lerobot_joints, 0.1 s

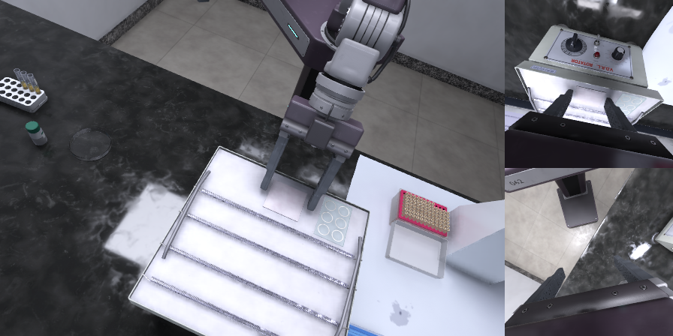R joints -33 26 75 0 79 33, 405 34 1147, 0 0 -100, 0 100 0, 110. L joints 45 21 112 1 17 -1, 397 523 1063, 36 35 -86, -70 71 0, 72. Torso joints 716. Camera 633 707 1511, -36 -45 -82, -90 39 18
{"right_j1.pos": -32.7, "right_j2.pos": 26.3, "right_j3.pos": 74.7, "right_j4.pos": 0.0, "right_j5.pos": 79.1, "right_j6.pos": 32.7, "right_grip.pos": 100, "left_j1.pos": 45.1, "left_j2.pos": 21.4, "left_j3.pos": 111.6, "left_j4.pos": 1.0, "left_j5.pos": 16.6, "left_j6.pos": -1.1, "left_grip.pos": 65, "t1.pos": 715.6}

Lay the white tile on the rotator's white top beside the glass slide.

{"right_j1.pos": -32.7, "right_j2.pos": 26.2, "right_j3.pos": 74.7, "right_j4.pos": 0.0, "right_j5.pos": 79.1, "right_j6.pos": 32.6, "right_grip.pos": 100, "left_j1.pos": 44.9, "left_j2.pos": 20.3, "left_j3.pos": 111.0, "left_j4.pos": 0.8, "left_j5.pos": 18.3, "left_j6.pos": -0.8, "left_grip.pos": 65, "t1.pos": 715.5}
